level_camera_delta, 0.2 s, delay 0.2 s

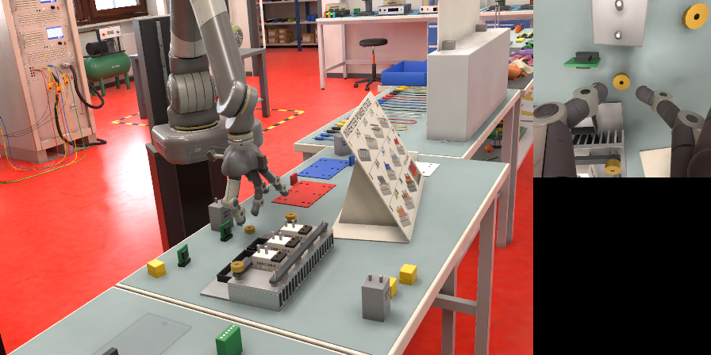R -93 549 1302, -1 100 0, 56 0 83, 36, tips 0 -31 176, 30 123 159, 0 28 178, -30 124 157. Base. Camera 606, -3 34 94, 100 8 0

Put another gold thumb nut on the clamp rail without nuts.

R500519500501498499498t500500500i500502498m500499500r500500500 B500500500
